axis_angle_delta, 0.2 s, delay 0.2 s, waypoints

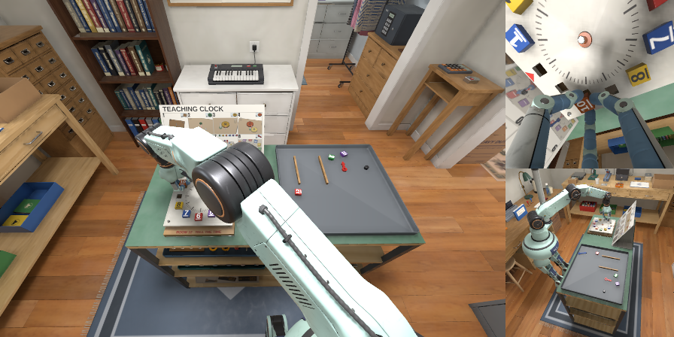R 487 480 83, 11 -1 -99, -51 86 -6, 18, tips 0 -19 146, 7 4 146, -20 12 146. Base. Head 0 50. Camera 47 210 702, 64 0 -77, 0 -100 0

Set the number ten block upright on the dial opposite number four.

position: 0.0 -0.1 -0.5; rotation: 0.81 -0.48 -0.33 0.4; gripper: 0.3; thumb: 0.0 0.7 -0.3; index: -0.7 -0.4 -0.4; middle: 1.0 -0.8 -0.5
base: 0.0 0.0 0.0
head: 0.9 0.2
